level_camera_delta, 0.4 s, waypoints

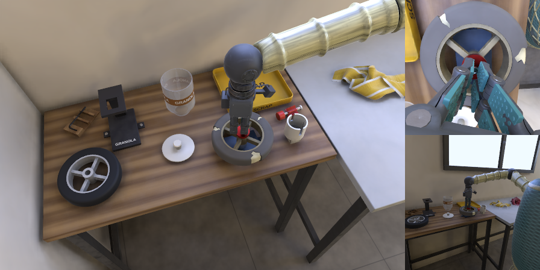R 63 710 512, 0 100 -1, -8 -1 -100, 8. Camera 1612, -5 82 56, 100 6 0

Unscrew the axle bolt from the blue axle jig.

R500502500500500500542
